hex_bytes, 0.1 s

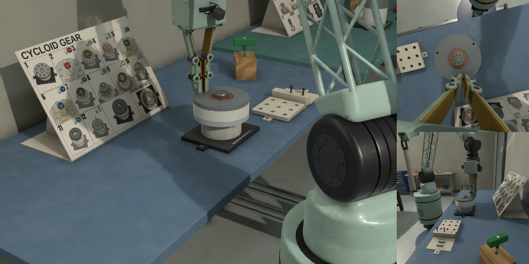R -3 515 1359, 0 100 0, -82 0 -57, 7. Base. Camera 653, -1 44 90, 100 2 0

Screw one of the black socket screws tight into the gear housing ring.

80080080080080082DE70800800800
